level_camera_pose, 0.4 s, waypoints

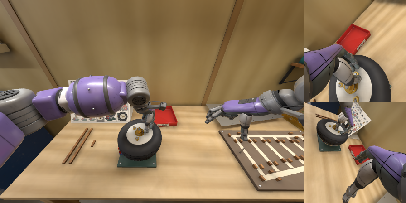R 266 290 252, 0 100 0, -71 0 71, 96, tips 15 -12 123, 23 106 124, 6 106 125, -10 40 66. L -18 364 317, -6 97 -25, -23 -26 -94, 18, tips 15 -30 124, 23 -62 125, 6 -64 125, -10 -40 66. Base. Head 0 34. Camera 1360, 0 56 83, 100 0 0
R566573313500600500429500571096t500500500i500500500m500500500r500500500 L496591329494597475477474406018t500500500i500500500m500500500r500500500 B500500500 E500500

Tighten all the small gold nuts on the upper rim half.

Rm501500500 L494592329495597475481475405020i500496501r500499499
